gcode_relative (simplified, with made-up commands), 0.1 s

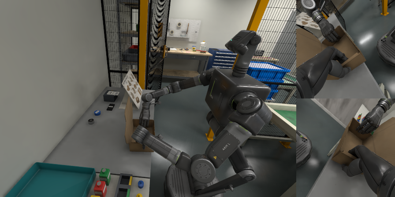R 478 -89 818, 0 -1 -100, 1 100 -1, 4, tips 16 38 121, 20 56 122, 4 59 122, -12 63 120, -28 65 109. L 479 135 848, 0 1 -100, 0 100 1, 3, tips 17 -31 124, 24 -50 124, 4 -50 125, -12 -49 121, -27 -48 108. Base. Camera 450 716 1523, 3 -87 -49, -100 -6 5

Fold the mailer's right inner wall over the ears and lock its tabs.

T1 G91 G1 X-0.3 Y-0.4 Z-0.2 A0.2 B0.0 C-0.3 S0.0
T1 M100 (little) -0.5 -1.0 0.0
T2 G91 G1 X0.0 Y0.0 Z0.0 A0.0 B0.0 C0.0 S0.0
